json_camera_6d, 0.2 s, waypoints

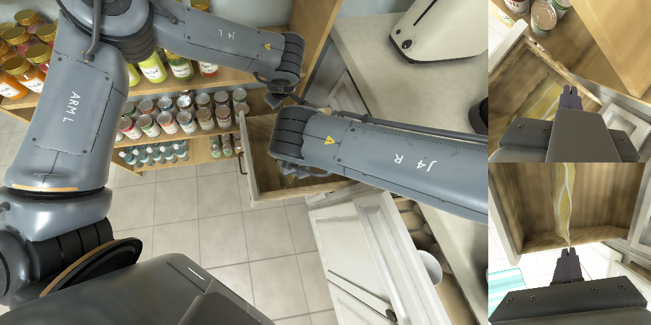R 170 25 520, 29 31 91, 92 -36 -17, 2. L 131 -230 620, 16 -7 98, 72 -68 -17, 2. Base. Head 31 69. Camera 1289, 0 -36 -93
{"right": {"position": [0.170, 0.025, 0.520], "rotation": [-0.276, -0.881, 0.384, 0.918, -0.360, -0.167], "gripper": 0.002}, "left": {"position": [0.131, -0.230, 0.620], "rotation": [-0.677, -0.733, 0.061, 0.717, -0.677, -0.167], "gripper": 0.002}, "base": [0.000, 0.000, 0.000], "head": [0.548, 1.201]}

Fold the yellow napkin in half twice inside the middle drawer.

{"right": {"position": [0.161, 0.026, 0.521], "rotation": [-0.277, -0.882, 0.382, 0.924, -0.353, -0.145], "gripper": 0.000}, "left": {"position": [0.122, -0.228, 0.621], "rotation": [-0.674, -0.736, 0.052, 0.723, -0.673, -0.157], "gripper": 0.000}, "base": [0.000, 0.000, 0.000], "head": [0.547, 1.201]}
